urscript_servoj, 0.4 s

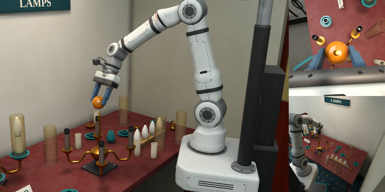R joints 12 10 118 39 50 84, 526 12 326, 24 44 -87, 87 -50 -2, 55. Torso joints 517. Camera 92 1384 809, 16 -94 -30, -98 -18 4
servoj([0.2048, 0.1709, 2.0526, 0.6720, 0.8764, 1.4625])
rq_move(127)
set_torso([0.517])

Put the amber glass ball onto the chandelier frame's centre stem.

servoj([0.2428, 0.2253, 2.0730, 0.7018, 0.8469, 1.3802])
rq_move(140)
